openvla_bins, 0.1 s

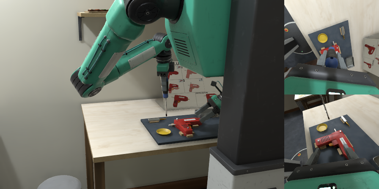R 278 104 1330, -78 60 18, -2 -31 95, 80. L 104 -37 1264, 8 90 44, 21 -44 87, 32. Base. Camera 562, 1 -96 -29

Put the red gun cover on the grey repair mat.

127 127 134 129 126 116 170 118 130 119 133 140 129 1 128 128 128
